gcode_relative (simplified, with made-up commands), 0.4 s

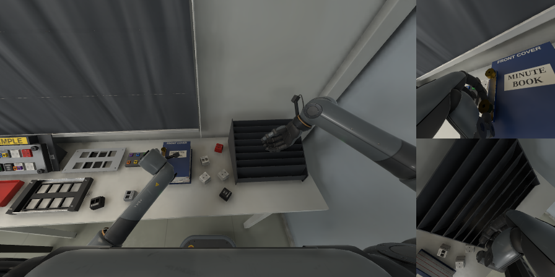R 500 -251 252, -3 87 -49, 2 -49 -87, 13, tips 17 32 123, 25 62 125, 6 61 125, -14 62 121. L 476 239 101, 1 0 -100, -83 -55 -1, 8, tips 17 -28 108, 25 -61 109, 6 -44 65, -13 -41 58. Base. Head 0 50. Camera 127 -1 722, 64 0 -77, 0 -100 0

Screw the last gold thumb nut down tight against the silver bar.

T1 G91 G1 X0.0 Y0.0 Z0.0 A0.0 B0.0 C0.0 S13.5
T2 G91 G1 X3.2 Y-0.7 Z-0.4 A0.1 B0.2 C-31.7 S0.0
T2 M100 (middle) 0.0 -1.0 -0.5
T2 M100 (ring) -0.1 -0.9 -0.8
